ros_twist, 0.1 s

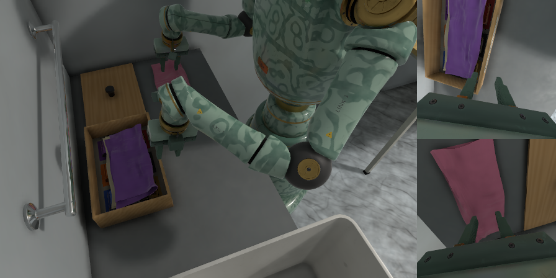R 376 -268 67, 14 -14 -98, 99 -3 14, 39. L 490 143 136, 20 -7 -98, -98 4 -20, 39. Base. Camera 540 583 782, -21 -55 -81, -94 35 -1

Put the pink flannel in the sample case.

right_twist: {linear: {x: -0.153, y: -0.182, z: -0.012}, angular: {x: -0.32, y: 0.20, z: -0.07}}
right_gripper: {position: 0.039}
left_twist: {linear: {x: 0.000, y: 0.000, z: 0.000}, angular: {x: 0.00, y: 0.00, z: 0.00}}
left_gripper: {position: 0.039}
cmd_vel: {linear: {x: 0.000, y: 0.000}, angular: {z: 0.00}}
